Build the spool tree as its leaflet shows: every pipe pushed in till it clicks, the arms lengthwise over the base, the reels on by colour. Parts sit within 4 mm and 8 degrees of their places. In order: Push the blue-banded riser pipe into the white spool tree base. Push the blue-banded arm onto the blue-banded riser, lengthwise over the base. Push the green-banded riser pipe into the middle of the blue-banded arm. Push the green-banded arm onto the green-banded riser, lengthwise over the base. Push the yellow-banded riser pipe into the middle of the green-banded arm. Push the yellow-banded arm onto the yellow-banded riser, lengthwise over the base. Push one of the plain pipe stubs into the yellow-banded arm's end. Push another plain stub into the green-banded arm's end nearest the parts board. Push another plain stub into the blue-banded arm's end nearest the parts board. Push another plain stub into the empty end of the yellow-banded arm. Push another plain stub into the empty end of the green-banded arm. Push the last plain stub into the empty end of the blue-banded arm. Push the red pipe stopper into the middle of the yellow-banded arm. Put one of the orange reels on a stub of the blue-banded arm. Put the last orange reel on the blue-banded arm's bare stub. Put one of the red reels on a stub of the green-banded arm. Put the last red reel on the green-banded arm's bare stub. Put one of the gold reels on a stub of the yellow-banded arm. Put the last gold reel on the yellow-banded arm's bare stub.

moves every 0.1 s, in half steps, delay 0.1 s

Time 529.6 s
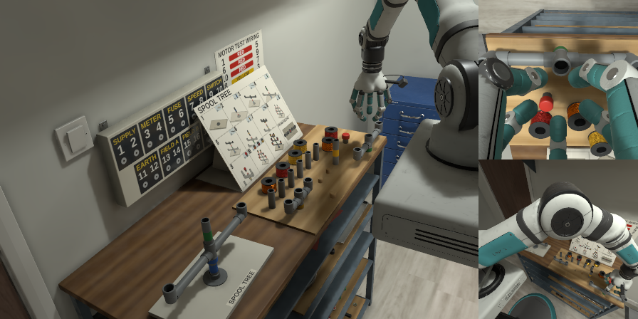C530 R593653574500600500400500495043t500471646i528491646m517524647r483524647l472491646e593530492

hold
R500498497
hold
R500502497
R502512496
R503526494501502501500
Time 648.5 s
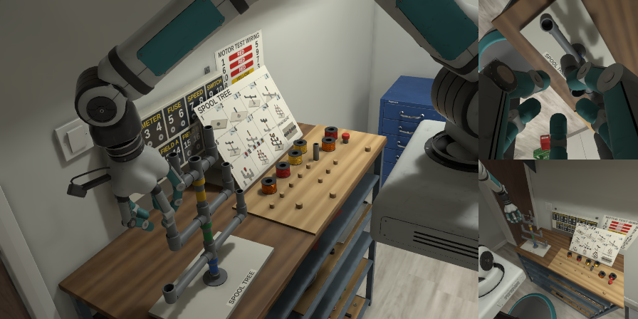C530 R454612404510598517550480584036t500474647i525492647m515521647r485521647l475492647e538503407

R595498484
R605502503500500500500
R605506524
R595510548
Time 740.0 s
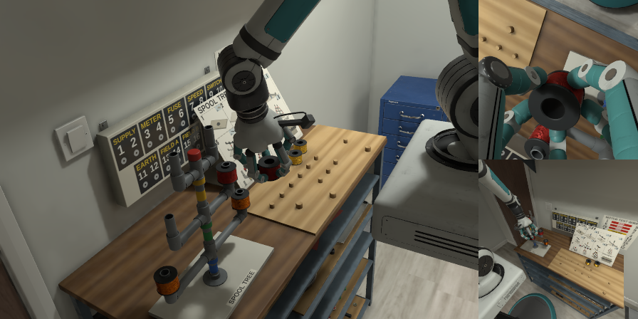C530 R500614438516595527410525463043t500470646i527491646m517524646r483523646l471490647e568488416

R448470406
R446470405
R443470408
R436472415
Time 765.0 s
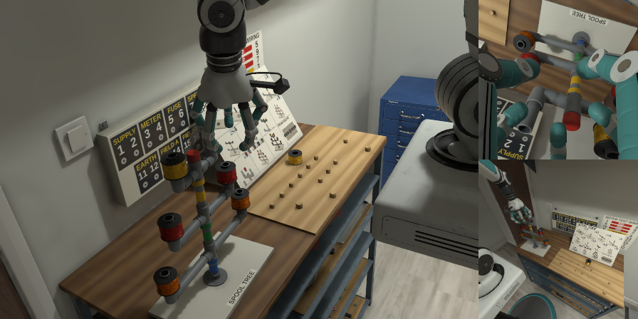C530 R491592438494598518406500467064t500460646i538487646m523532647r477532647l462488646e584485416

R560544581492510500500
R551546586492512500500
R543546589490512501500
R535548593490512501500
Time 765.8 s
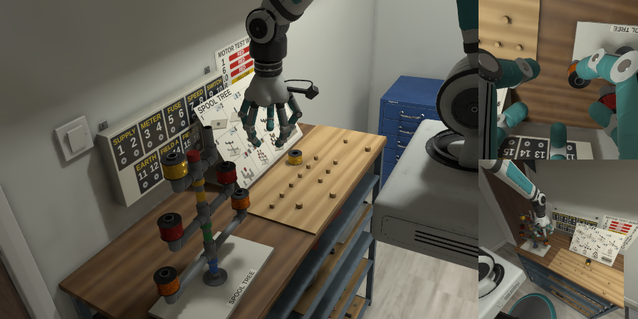C530 R508615479494600501401494486064t500460646i538487646m523532647r477532647l462488646e575487428

R527548596490512504500
R528550594490514504500
R528550594490514501500
R527550596490512501500
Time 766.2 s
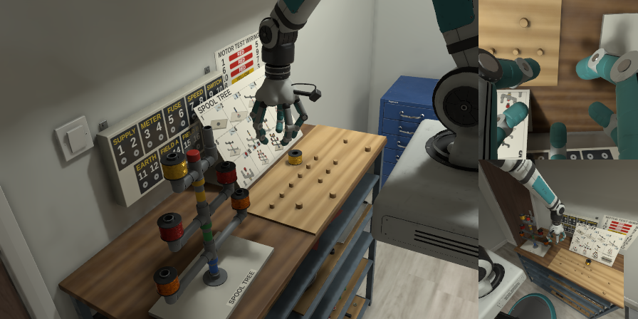C530 R513625497492599493400492495064t500460646i538487646m523532647r477532647l462488646e567493445

R527550596490512501500
R527548593490512501500
R528548591491512503500
R528550591491512503500
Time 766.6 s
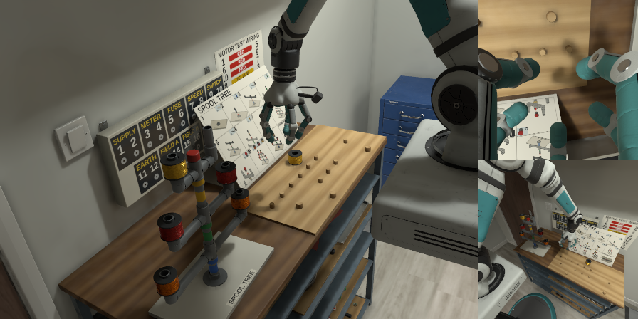C530 R519636518490598485401491505064t500460646i538487646m523532647r477532647l462488646e563505464

R527550593491512503500
R526550594491510503500
R527548593491510503500
R526548591493510501500
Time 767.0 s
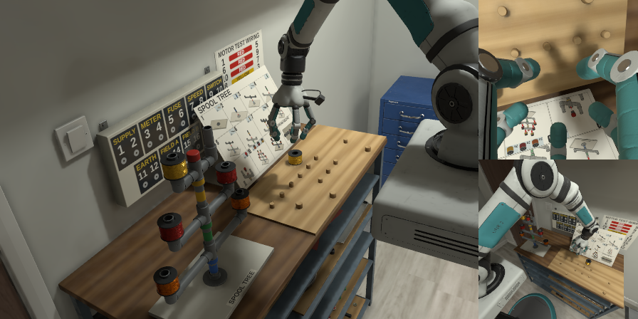C530 R524648539487597478401490514064t500460646i538487646m523532647r477532647l462488646e564521481

R526550591493510501500
R526550588493508501500
R524546584496506501500
R520538574499506501500
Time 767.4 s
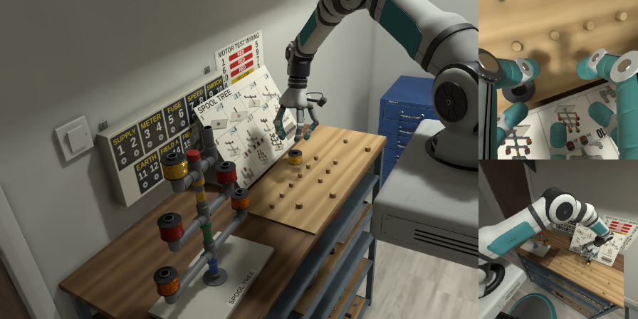C530 R530659559485595473402491520064t500460646i538487646m523532647r477532647l462488646e566543494

R514528553499504501500
R510518534
R505506514
hold
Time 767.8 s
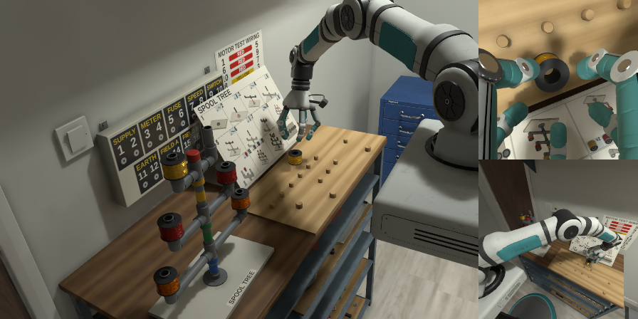C530 R532663568484595472403490522064t500460646i538487646m523532647r477532647l462488646e568556498

hold
R500498497500502500500
hold
hold
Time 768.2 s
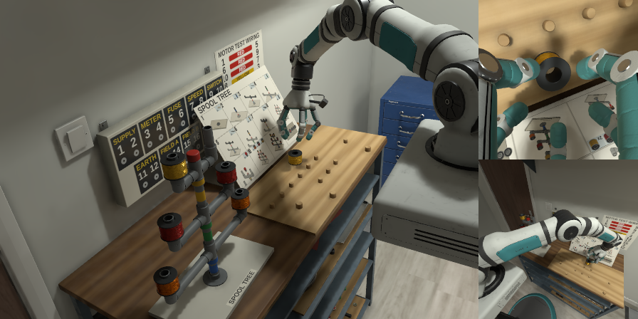C530 R532663568484595473403490523064t500460646i538487646m523532647r477532647l462488646e568556498

hold
hold
R499498496
R497496494
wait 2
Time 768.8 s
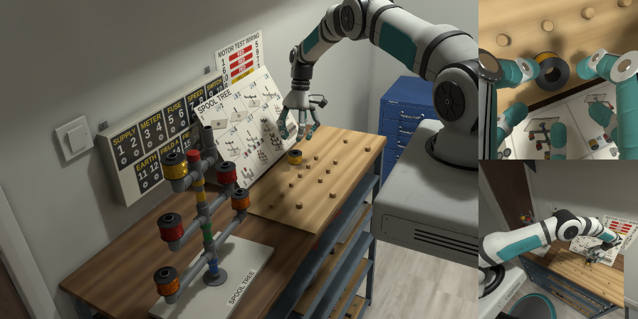C530 R531663568484595473403490523064t500460646i538487646m523532647r477532647l462488646e567556498

R500498497
hold
R500500497
R500510494
R499522490
R498538489
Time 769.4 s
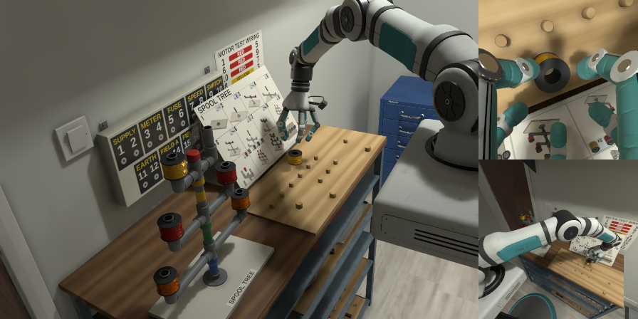C530 R531666567484595472403490523064t500460646i538487646m523532647r477532647l462488646e567557498

R498548489
R497552491
R499550493
R500538494
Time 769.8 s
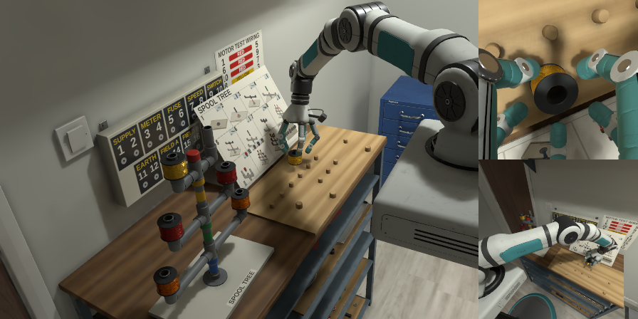C530 R531678565484595472403491523064t500460646i538487646m523532647r477532647l462488646e566565499

R500522497
hold
R502500496
hold
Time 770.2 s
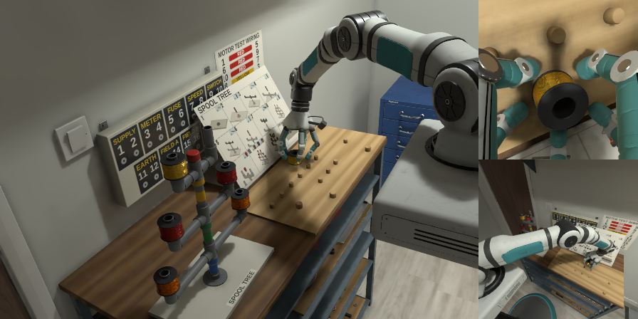C530 R531681565484595473403490523064t500460646i538487646m523532647r477532647l462488646e566567499

R500498497
hold
Rt500501500i498501500m498498500r501498500l502501500
Rt500504500i496502500m497496500r503496500l504501500
Rm497496500r503496500l504501500
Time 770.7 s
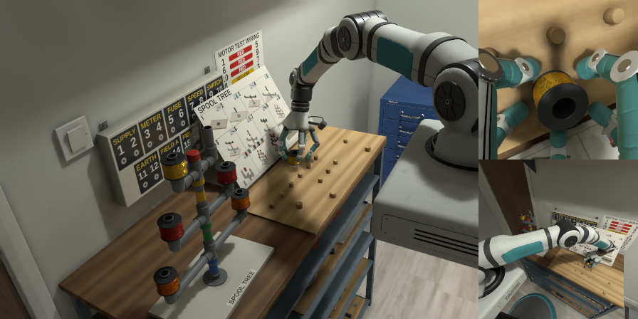C530 R531681565484595473403490523061t500461646i537488646m522531647r478531647l464488646e566567499

Rt500504500i496501500m497496500r503496500l504501500
Rt500504500i496501500m497496500r503496500l504501500
Rt500504500i496501500m497496500r503496500l504501500
Rt500504500i496501500m497495500r503496500l504501500
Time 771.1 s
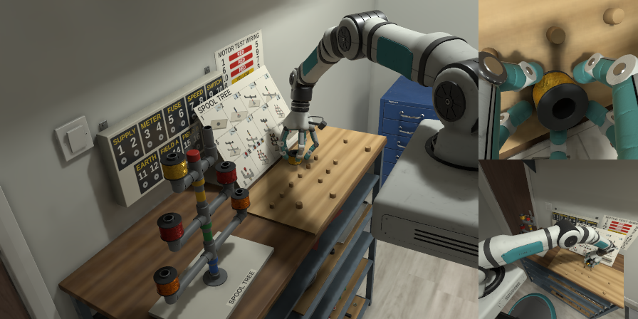C530 R531681565484595473403490523051t500466646i533489646m519527647r481526647l468489646e566567499

Rt500504500i496501500m500500499r503496499l504502500
Rt500504500i496501500m500500499r503495499l504502500
Rt500501501i501500500r500499500l499500500
Rt500502499i495502498m495493498r504495498l505502498
Rt500506497i489504495m491488495r507490495l511503495
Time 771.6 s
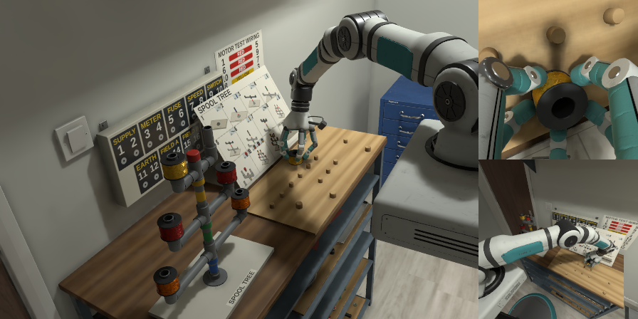C530 R531681565484595473403490523046t500469647i530490647m519526646r483524647l470490647e566567499

Rt500510495i484505493m489485493r510486492l516505493
hold
R502494496i486506494m491487494
R500480497
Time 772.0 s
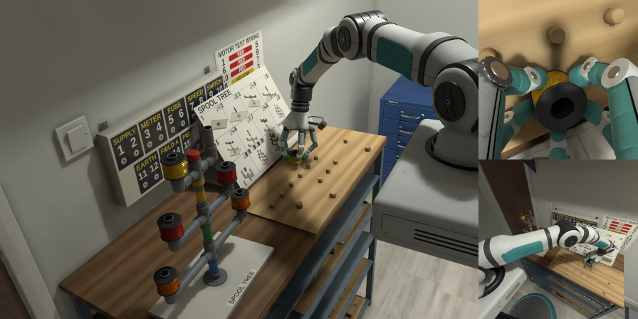C530 R531681565484595473403490523042t500470646i529490646m517524646r483523646l471491646e566567499

R500464497
R500450497
R498438489
R488424473
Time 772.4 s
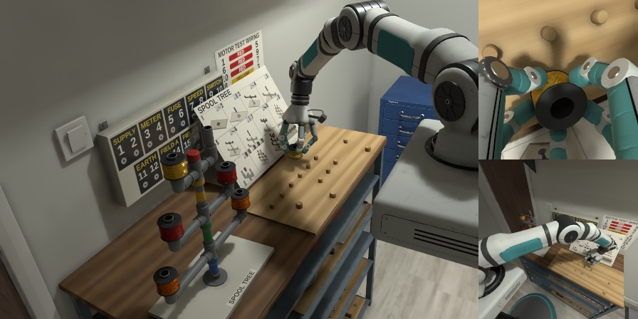C530 R530671564484595473403490523042t500470646i529490646m517524646r483522646l471491646e566558498

R480416456
R472420438
R467426427
R464430424
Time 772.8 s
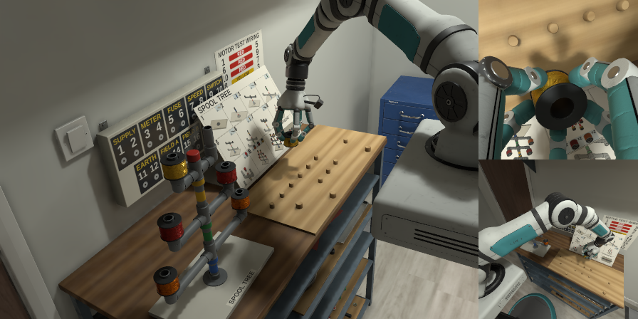C530 R523653550484595473403490523042t500470646i529490646m517524646r483522646l471491646e564536491

R466430423
R466430423
R464432424
R464432424
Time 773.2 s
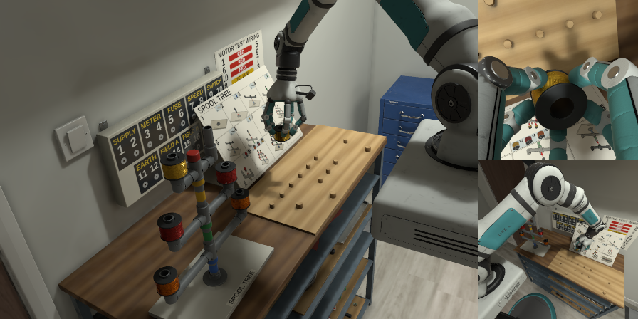C530 R516640536484595473403490523042t500470646i529490646m517524646r483522646l471491646e562519479

R466432423
R466432423
R466432423
R465432425
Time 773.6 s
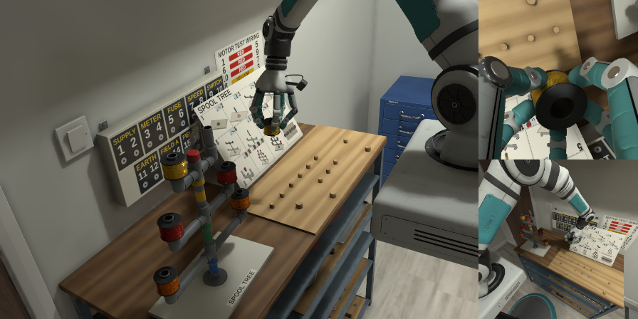C530 R508626519484595473403490523042t500470646i529490646m517524646r483522646l471491646e562506465

R465432425m492487494l515503494
R467432424
R467432424
R465432425
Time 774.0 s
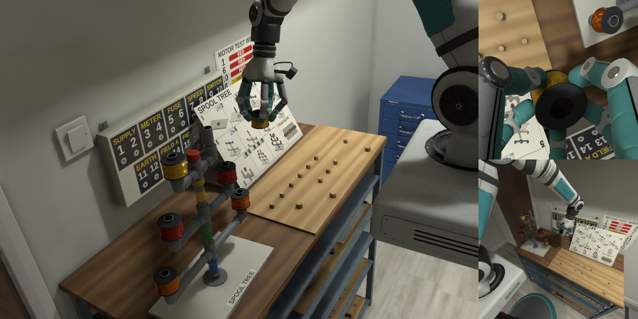C530 R500611502484595473403490523042t500470646i529490646m517524646r483522646l472490646e564497451

R465432425
R467432424
R467432424
R465432425
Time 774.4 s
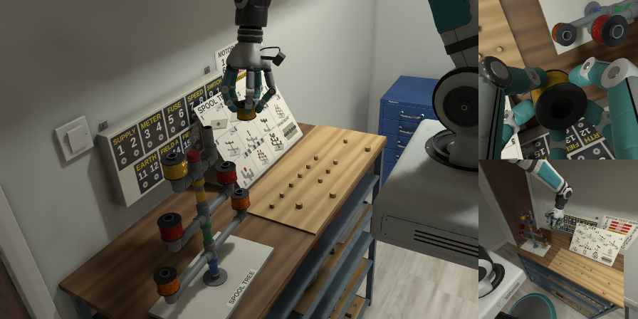C530 R491595483484595473403490523042t500470646i529490646m517524646r483522646l472490646e568491439

R465432425
R467432427
R468434428
R471440434
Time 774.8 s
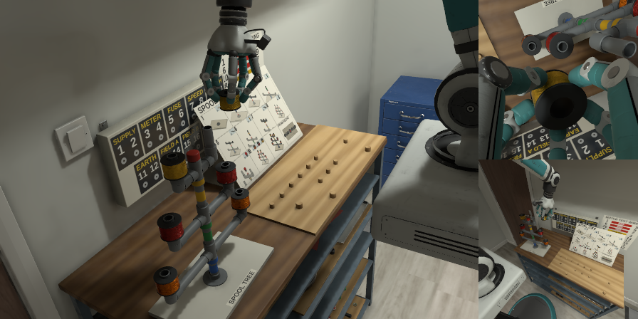C530 R484582469484595473403491523042t500470646i529490646m517524646r483522646l472490646e572488430

R475448444t500510496m493488495r510489494
R484462460
R492474477
R499488490
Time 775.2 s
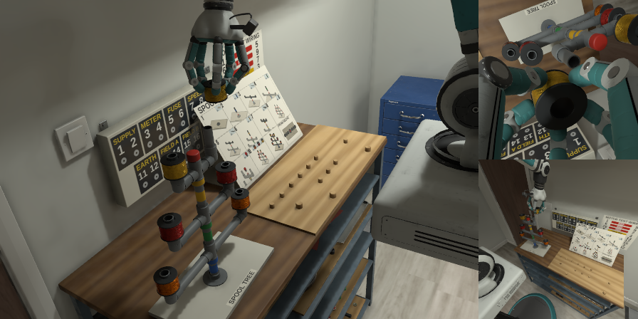C530 R479574459484595473403491523043t500470646i529490646m518524646r484523646l472490646e574487426

hold
R504498502
hold
hold
hold
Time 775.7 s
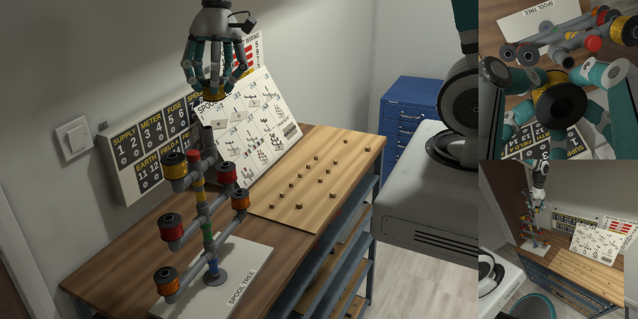C530 R479574459484595473403490523043t500470646i529490646m518524646r484523646l472490646e574487426

R506498503
R507498504
hold
hold
hold
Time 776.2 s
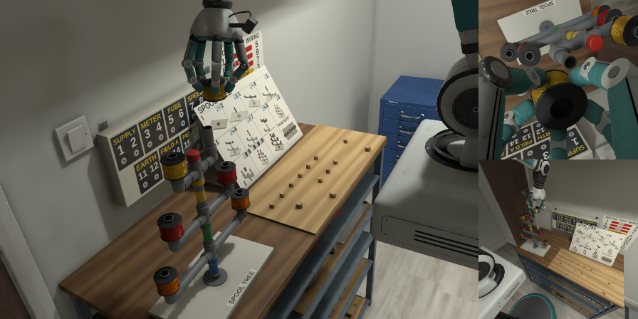C530 R480574459484595473403490523043t500470646i529490646m518524646r484523646l472490646e574487426

R499502493
R495510483503500500500i486507494r509488494
R487520471
R480528464504500499500
